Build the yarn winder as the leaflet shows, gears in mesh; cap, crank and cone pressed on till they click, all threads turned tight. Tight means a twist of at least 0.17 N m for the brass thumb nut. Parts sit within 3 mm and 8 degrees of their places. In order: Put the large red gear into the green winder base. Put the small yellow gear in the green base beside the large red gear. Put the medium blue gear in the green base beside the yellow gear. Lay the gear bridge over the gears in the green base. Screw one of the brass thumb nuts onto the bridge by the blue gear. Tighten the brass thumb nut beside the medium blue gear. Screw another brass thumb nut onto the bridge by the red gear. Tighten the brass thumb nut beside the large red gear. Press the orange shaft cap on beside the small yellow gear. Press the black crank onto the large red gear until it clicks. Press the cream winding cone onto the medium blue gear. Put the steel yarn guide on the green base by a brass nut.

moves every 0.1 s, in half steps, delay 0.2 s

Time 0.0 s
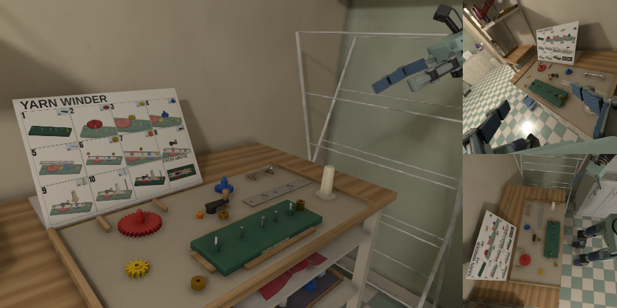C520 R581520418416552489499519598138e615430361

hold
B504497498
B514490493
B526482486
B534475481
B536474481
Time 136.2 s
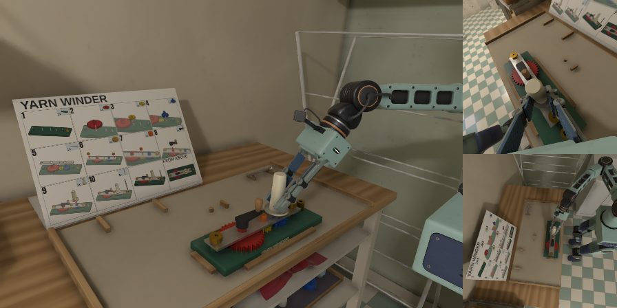C520 R530581411443579479464499593030e658524428

hold
R500518502
R500514500
R500508500
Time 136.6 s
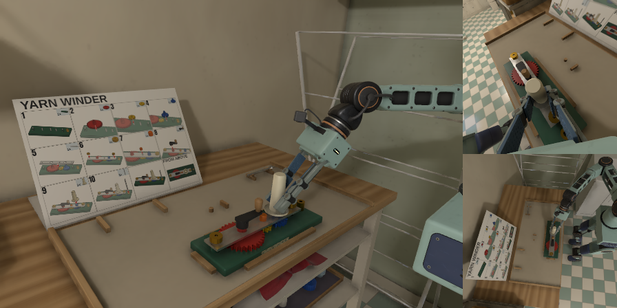C520 R530581411442579479465499594030e659524428

R500504500e497504503
R500500500
hold
hold
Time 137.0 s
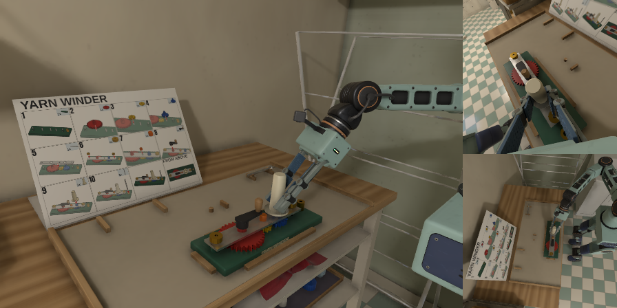C520 R530581411443579479465499594030e658525428

R502500501500500500514
hold
hold
hold
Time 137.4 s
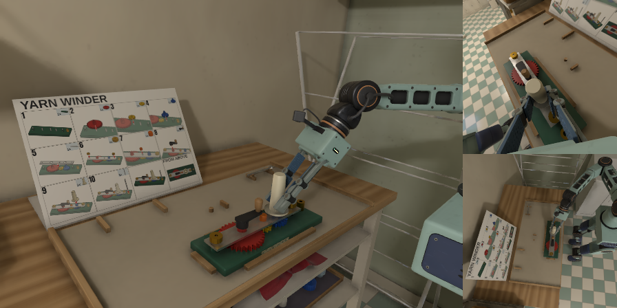C520 R530581411443580479464499593031e658525428

R500494500
R504482501
R511462503
R518436508e516472490
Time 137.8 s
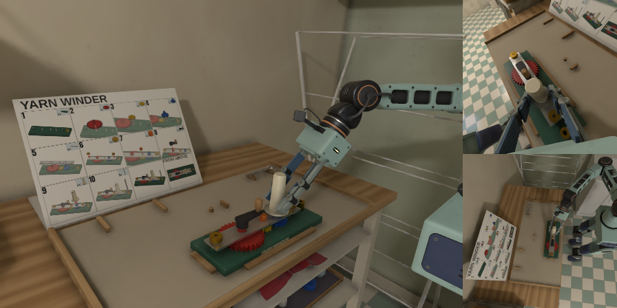C520 R531581411443580479465499593044e658524428

R522424513
R520424522498496500500
R512440542498494500496
R503466573497490503500e488510509
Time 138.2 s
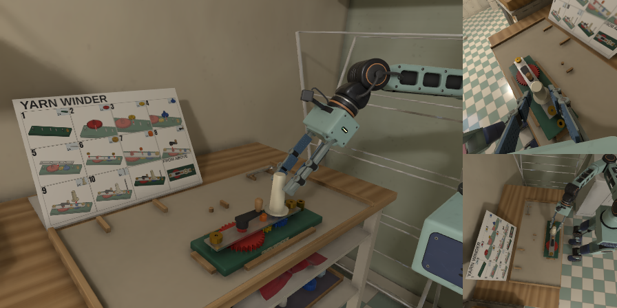C520 R534568413443580479465499594044e662518426

R496486600497484503493e472530521
R490494618497482505500e452530532
R488500627497482505497e441522537
R488506628497482505500
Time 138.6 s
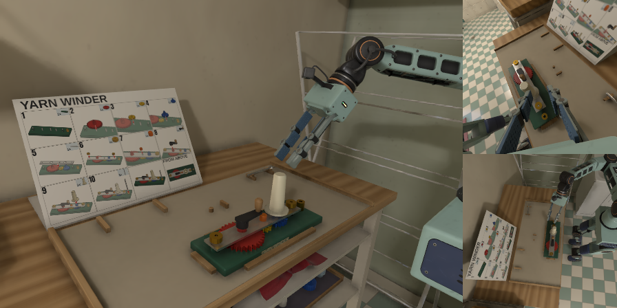C520 R536559427444579474458500591037e660519428

R489504632497482505497
R489504630497482505500
R487504625498482507497
R488508612499484506500
